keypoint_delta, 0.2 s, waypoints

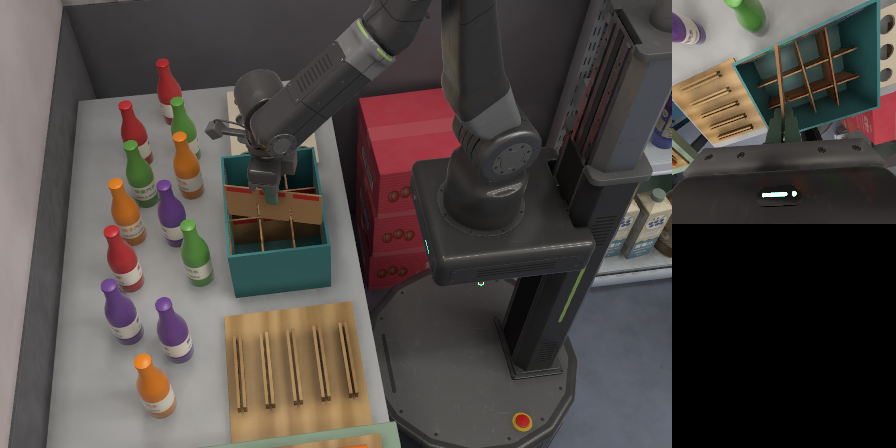R -115 1032 850, 0 100 0, 14 0 99, 2. Base. Camera 1238, 0 79 61, 100 0 0

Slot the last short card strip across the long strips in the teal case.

R500518499502501504500501495 B500500500
